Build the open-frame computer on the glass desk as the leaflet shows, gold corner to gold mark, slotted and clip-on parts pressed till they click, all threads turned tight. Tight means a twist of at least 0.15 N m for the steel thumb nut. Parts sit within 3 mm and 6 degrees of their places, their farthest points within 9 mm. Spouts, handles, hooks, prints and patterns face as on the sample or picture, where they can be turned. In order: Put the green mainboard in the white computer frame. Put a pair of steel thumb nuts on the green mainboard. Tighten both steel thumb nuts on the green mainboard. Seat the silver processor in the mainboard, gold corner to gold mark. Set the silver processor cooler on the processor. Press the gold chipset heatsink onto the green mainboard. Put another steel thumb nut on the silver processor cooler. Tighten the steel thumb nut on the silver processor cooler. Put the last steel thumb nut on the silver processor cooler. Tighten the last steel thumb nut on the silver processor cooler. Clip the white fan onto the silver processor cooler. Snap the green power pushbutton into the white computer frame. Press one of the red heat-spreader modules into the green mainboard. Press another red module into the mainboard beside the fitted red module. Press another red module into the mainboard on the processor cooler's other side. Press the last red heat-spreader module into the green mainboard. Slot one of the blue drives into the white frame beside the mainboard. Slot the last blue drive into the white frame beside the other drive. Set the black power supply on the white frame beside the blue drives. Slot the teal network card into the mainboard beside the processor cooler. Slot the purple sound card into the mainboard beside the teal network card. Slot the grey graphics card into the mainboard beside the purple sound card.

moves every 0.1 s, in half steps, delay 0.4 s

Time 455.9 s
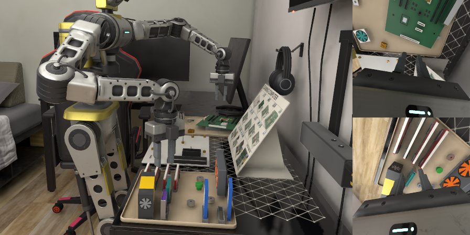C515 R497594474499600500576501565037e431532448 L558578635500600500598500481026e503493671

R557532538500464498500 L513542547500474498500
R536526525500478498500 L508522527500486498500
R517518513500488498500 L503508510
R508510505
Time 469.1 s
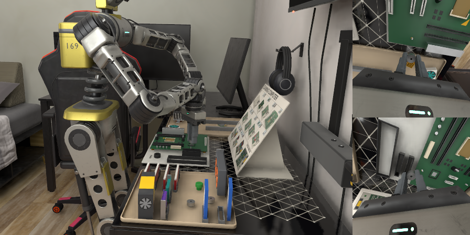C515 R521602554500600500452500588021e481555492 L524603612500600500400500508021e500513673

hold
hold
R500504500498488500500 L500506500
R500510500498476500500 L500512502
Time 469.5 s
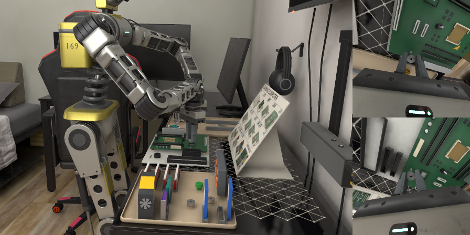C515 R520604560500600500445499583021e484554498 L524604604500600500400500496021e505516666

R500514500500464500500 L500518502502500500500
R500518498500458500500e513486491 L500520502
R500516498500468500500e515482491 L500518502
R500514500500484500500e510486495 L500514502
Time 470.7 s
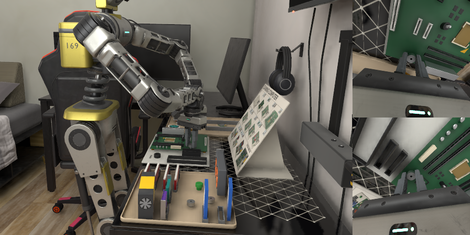C515 R520610560500600500422500562021e487551497 L524611605500600501400500496021e505520664

R500502500500508500500 L500504500500592500500
R500502500500546498500 L500504502500612500500
R500502500500588500500 L500504502500614500500e511482491
R500502500500608500500 L500504502500614500500
R500502500498612500500 L500504502500614500500
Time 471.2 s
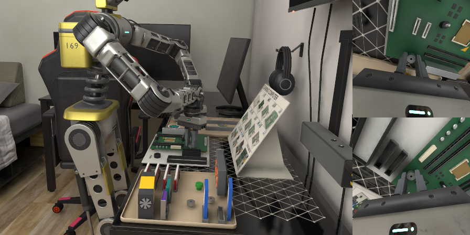C515 R520610560500600500422500562021e487550497 L524611605500600501400500508021e505519664

R500502500498614500500 L500504502500614500500e511482487
R500502500500614500500 L500504502500614500500
R500502500500612500500 L500504502500614500500e504492494
R500502500498612500500 L500504502500614500500e500500500
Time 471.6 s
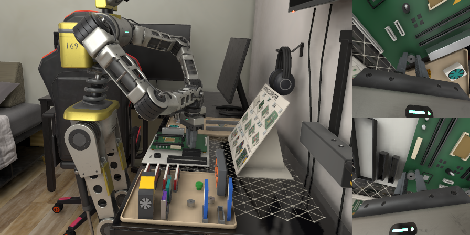C515 R520610560500600500464500593021e484554498 L524611605500600500438500579021e507515662

R500502500498612500500 L500504502500614500500
R500502500500612500500e463528536 L500504502500614500500e498504502
R500502500500612500500 L502504502500614500500
R500502500500612500500 L502504502500614500500
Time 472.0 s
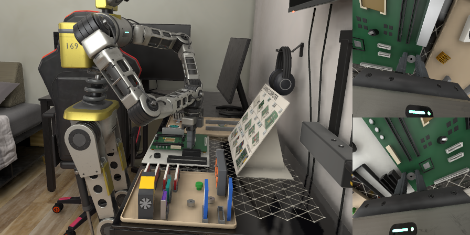C515 R520610561500600500545500589021e478560502 L524611605501600500517500599021e509512660

R500502500500612500500 L502504502500614500500e498506502
R500502500500612500500 L502504502500614500500
R500502500500612500500 L502504500500614500500
R500502500500612500500 L502504500500614500500e500504498
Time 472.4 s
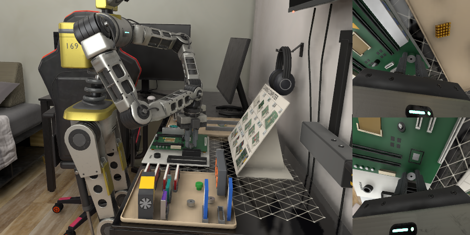C515 R520610561500600500596500526021e470566509 L524611605500600500584500554021e509511660

R500502500500612500500e480504529 L502504500500614500500
R500502500500612500500e493500510 L500504500500614500500e500504500
R500502500500612500500e500500500 L500504500500614500500e498506500
R500502500500612500500e500502500 L500504500500614500500
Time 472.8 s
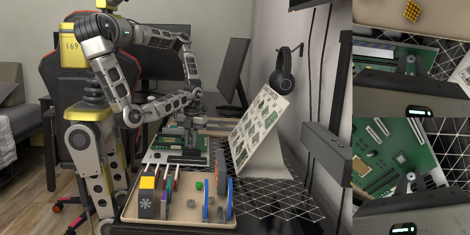C515 R520610561500600500584500446021e463569518 L524611605500600500596500473021e509511660

R500502500500612500500e500500498 L500504500500614500500e500504500
R500502500500612500500e500500500 L500504500500614500500
R500502500500612500500e500500498 L500504500500614500500
R500502500500614500500e498500500 L500504500500616500500
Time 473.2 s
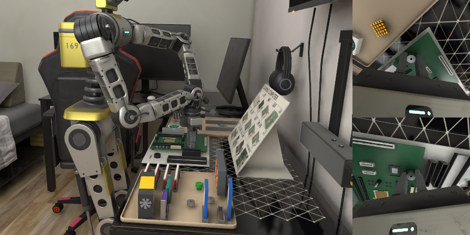C515 R520610561500600500517500401021e461570522 L524611605500600500545500411021e509511660

R500502500500612500500e498500500 L500504500500614500500
R500502500500612500500e498502500 L498504500500608500500
R500502500500612500500e500502498 L500504500500580500500
R500502500500606500500e498500502 L500504500500548500510
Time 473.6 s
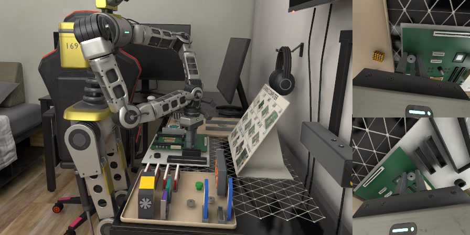C515 R520610560500600500439500421021e461570522 L524611605500600500464500407021e510510659

R500502500500576500500 L500504502500524500508
R500502500500542500510e498500500
R500502500500518500508
hold
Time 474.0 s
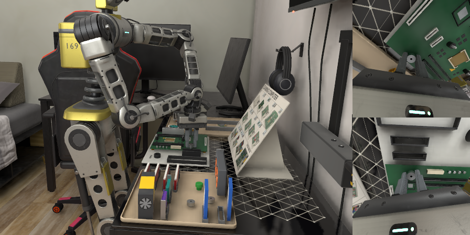C515 R520610560500600500400500493021e461570522 L524611605500600500411500455021e511507656

hold
hold
hold
R502498500500454500500
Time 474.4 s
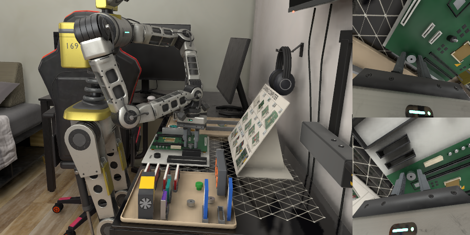C515 R520611560500600500405500531030e460570522 L524611605500600501406500465029e512507656

R502498500500410500500 L500500500500492500500
R500500500500394500500e532490450 L500500498500456500500
R500502500502394500500 L498500498500416500500
R500500500502392500500 L500500500500396500500e482534527
R500500500500392500500 L500500500500392500500
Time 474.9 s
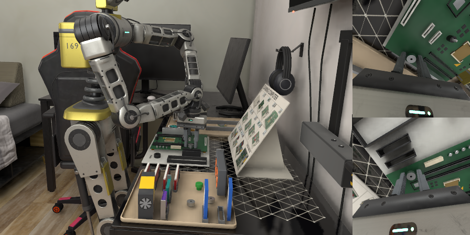C515 R520610561500600500402500519029e461570521 L524611605500600500406500465029e512507656

R500500500500392500500 L500500502500392500500
R500500500500392502500 L500500500500392500500
R500500500500394500500 L500500500500392500500
R500500500500394500500 L500500500500392498500
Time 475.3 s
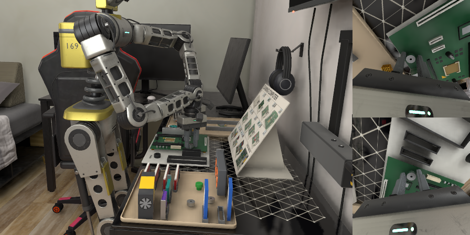C515 R520611560500600500418500443029e468567511 L524611605500600500436500423029e510511659

R500500500502392500500e534472470 L500500500500392500500
R500500500500392502500 L502500500500392500500
R500498500500392502500 L500500500500392500500
R500498500500392500500 L500498500500392500500
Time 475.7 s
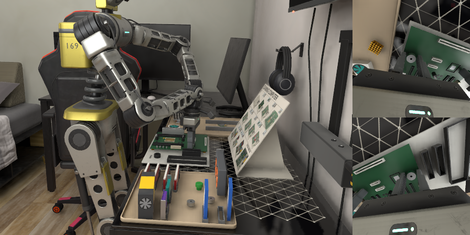C515 R520611560500600500484500401029e475563505 L524611605500600500511500401029e507516662

R500500500502394500500 L500498500500392500500
R500500500500394500500 L500500500500392500500
R500500500500392500500 L500502500500392500500e492514503
R500500500500392500500 L500500500500394500500
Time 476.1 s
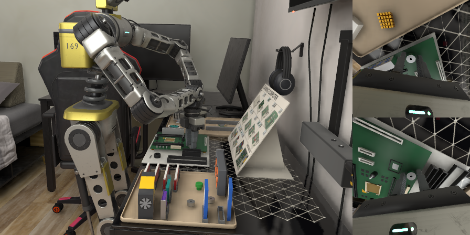C515 R520610560500600500560500420029e482557500 L524611605500600500579500439029e505520664

R500500498500392500500 L500500500500394500500
R500500500500392500500 L500500498500392500500
R500498502500392500500 L500500500500392500500
R500498500500392500500 L500500500500392500500
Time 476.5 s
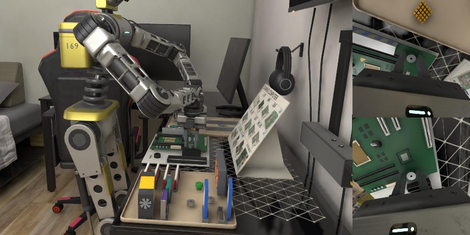C515 R520610561500600500599500487029e487551497 L524611605500600500599500514029e502523666

R500500500500392502500 L500500500500392500500e492514501
R500500500500394502500 L500498500500392500500
R502500500500394500500 L500498500500392500500
R502498500502392500500 L500500500500392500500
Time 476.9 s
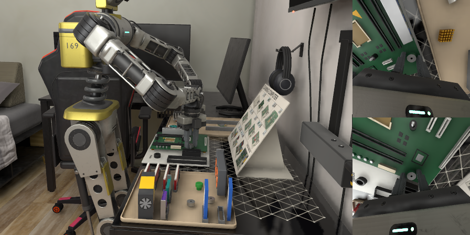C515 R520610560500600500578500562029e492545495 L524611605500600500559500581029e500527667

R500498500502392500500 L500500500502392500500
R500500500500392500500 L500500500500392500500e492514499
R500500502500392500500 L500500500500392500500
R500500502500400500471 L500500500500392500500
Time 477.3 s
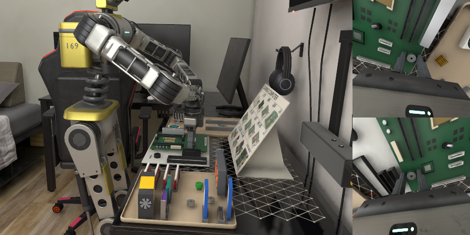C515 R520610560500600499510501599029e496540495 L524610605500600500483500599029e497531667

R500500500500436500500 L498500500500392502500
L500500498500400500500
L502500500500436500500
R500500498500500500500
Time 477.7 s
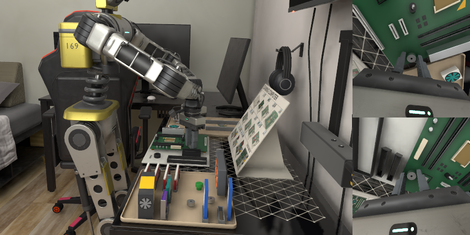C515 R520610560500600500436500576029e499535495 L524610605500600500417500556029e495535668

hold
L500500500500500500471
hold
hold
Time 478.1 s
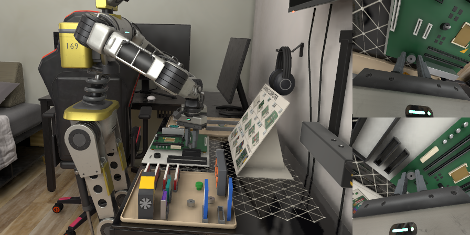C515 R520610561500600500417500555021e500533495 L524610605500600500400500493029e492539667

hold
hold
hold
L500500500500548500500
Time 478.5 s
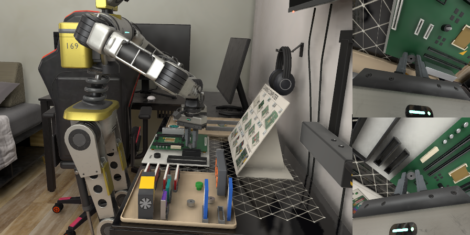C515 R520610561500600500417500555021e500533495 L524610605500600500400500491021e492539667

R500500498500508500500 L500500500500594500500e516478501
R500500498500546500500e498504500 L500500500500610498500
R500500498500588500500 L500500500500612498500
R500500498500610500500 L502500500500612500500
R500500498500614500500 L502500500500612500500
R500500500500614500500 L502500500500614498500
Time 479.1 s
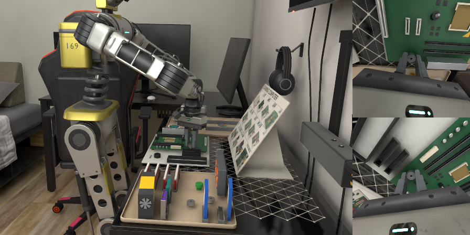C515 R520610561500600500420500560021e500533495 L524610605500600500406500534021e494537667

R500500500500614500500 L502500500498614498500e514476499
R500500500500614500500 L502500498498612500500
R500500500500612500500 L502500498498612500500
R500500500500612500500 L502500498498614500500
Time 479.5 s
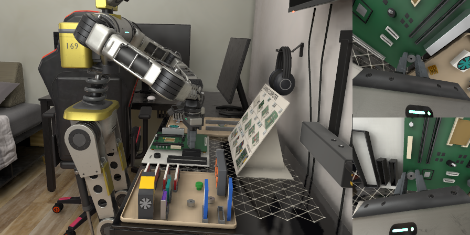C515 R520610561500600500486500599021e497537495 L524610605500600500462500593021e496533667

R500500500500612500500 L502500498498614500500
R500500500500612500500 L502500498498612500500
R500500500500614500500 L500500498498612500500e515478493
R500500500500614500500 L500500498498612500500
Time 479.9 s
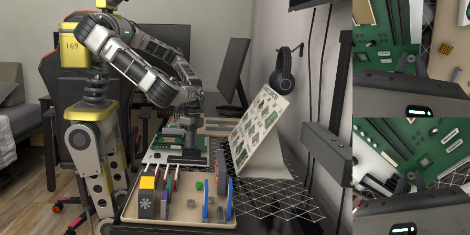C515 R520610560500600500565500576021e493543495 L524610605500600501543500590021e499528667

R500500500500612500500e481522509 L500500498498614500500
R500500500500612500500 L500500498498614500500
R500500500500612500500 L500500498498612502500
R500500500500612500500 L500500498500612502500
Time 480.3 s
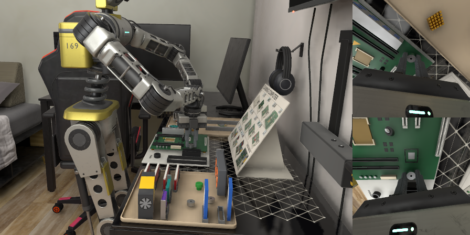C515 R520610560500600500600500503021e488549496 L524610605500600501596500528021e502524666

R500500500500612500500 L500500498500614502500
R500500500500612500500 L500500498500614502500e513478491
R500500500500612500500 L498500498500612502500
R500498500500612500500 L498500498500612502500
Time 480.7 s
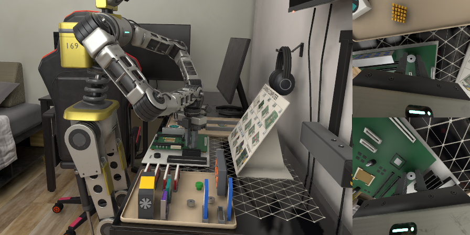C515 R520610560500600500569500428021e484555498 L524610605500600500585500448021e504520665

R502498500500614500500 L498500500500612500500
R502498500500614500500e472520530 L498500500500614500500
R502498500500612500500 L498500500500614500500
R500498498500612500500 L498500500500612500500
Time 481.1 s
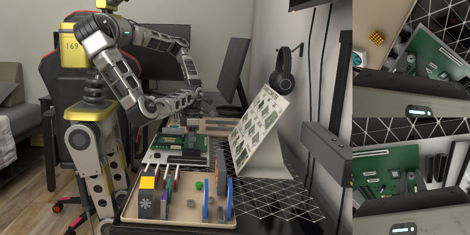C515 R520610561500600500493500400021e477561503 L524610605500600500518500402021e506516663

R500498498500612500500 L498500500500608500500e511480485
R500498498500612500500 L500498500500584500500
R500498498500608500500 L500498500500554500510
R500498498500584500500e480508533 L500498500500526500508
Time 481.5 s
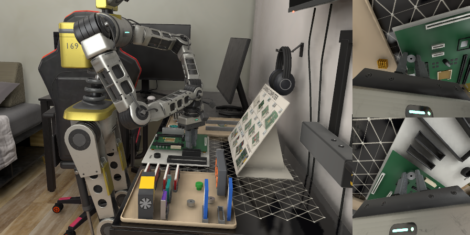C515 R520610561500600500421500438021e470566509 L524610605500600500439500421021e508513661

R500498498500554500510
R500498498500526500508 L500500500
hold
L500500500500500500500
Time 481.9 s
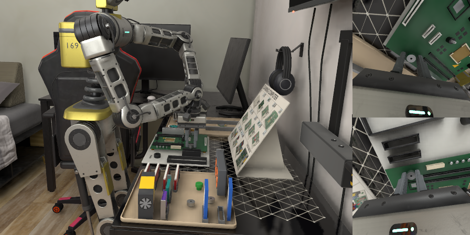C515 R520610561500600500401500514021e463569519 L524610605500600500407500463031e510510659

hold
L500500500
hold
hold
R500500502500456500500
